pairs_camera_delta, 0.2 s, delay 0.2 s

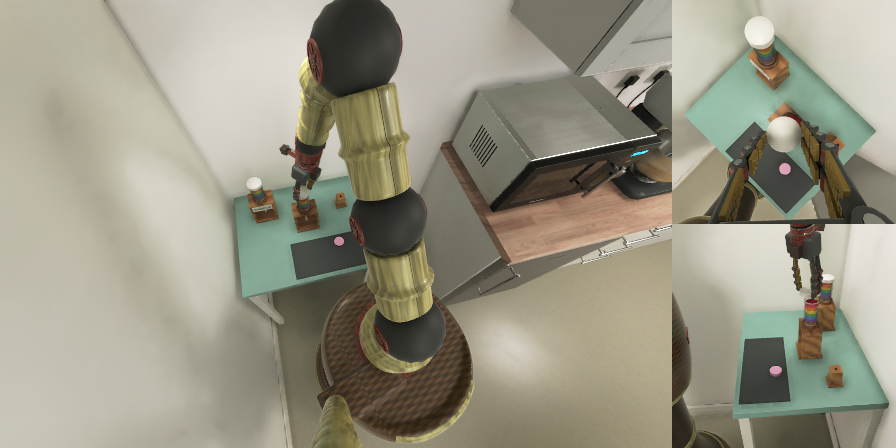R -122 -122 990, -20 37 91, 49 -76 42, 54. Camera 1085, 0 -47 -88

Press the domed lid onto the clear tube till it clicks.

position x=+0 y=-6 z=+19 rotation rx=+0.6 ry=+0.5 rz=+0.3 grip=-10
